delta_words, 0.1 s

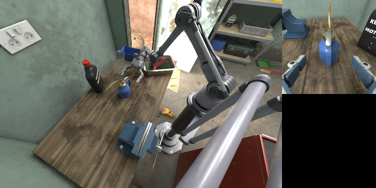R -76 498 457, -47 38 -80, -86 1 51, 106. Camera 580, 0 83 56, 100 0 0

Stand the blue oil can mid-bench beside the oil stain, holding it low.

R right 7 up 35 away 13 tipaway 0
